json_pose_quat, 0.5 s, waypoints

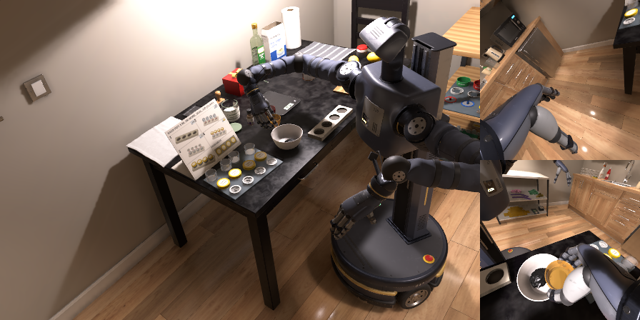R 392 -324 882, -44 16 -88, 34 94 0, 56, tips 15 10 124, 21 81 125, 4 82 125, -13 76 122, -28 77 109. L 430 400 940, 0 0 -100, -99 17 0, 96, tips 15 12 123, 21 -106 124, 4 -106 125, -13 -107 122, -28 -104 102. Base. Camera 875 1123 1875, -16 -77 -61, -94 31 -15
{"right": {"position": [0.392, -0.324, 0.882], "rotation": [0.237, -0.166, -0.956, -0.041], "gripper": 0.056, "thumb": [0.015, 0.010, 0.124], "index": [0.021, 0.081, 0.125], "middle": [0.004, 0.082, 0.125], "ring": [-0.013, 0.076, 0.122], "little": [-0.028, 0.077, 0.109]}, "left": {"position": [0.430, 0.400, 0.940], "rotation": [0.000, -0.644, 0.765, 0.000], "gripper": 0.096, "thumb": [0.015, 0.012, 0.123], "index": [0.021, -0.106, 0.124], "middle": [0.004, -0.106, 0.125], "ring": [-0.013, -0.107, 0.122], "little": [-0.028, -0.104, 0.102]}, "base": [0.000, 0.000, 0.000]}

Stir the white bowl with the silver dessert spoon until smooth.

{"right": {"position": [0.386, -0.283, 0.865], "rotation": [0.241, -0.001, -0.971, 0.001], "gripper": 0.041, "thumb": [0.015, 0.028, 0.122], "index": [0.021, 0.072, 0.124], "middle": [0.004, 0.074, 0.124], "ring": [-0.013, 0.074, 0.121], "little": [-0.028, 0.078, 0.109]}}
